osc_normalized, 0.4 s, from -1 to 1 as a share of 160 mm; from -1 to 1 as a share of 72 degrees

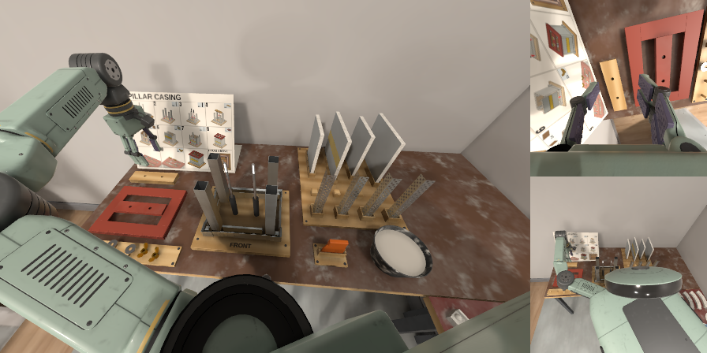R 788 208 148, -2 -1 -100, -83 56 1, 62. Base. Head -17 47. Camera 232 -24 529, 65 -20 -73, -30 -95 0

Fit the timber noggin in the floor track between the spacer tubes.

[0.216, 0.228, -0.162, 0.002, -0.003, 0.128, -0.04, 0.000, 0.000, 0.000, 0.000, 0.000]
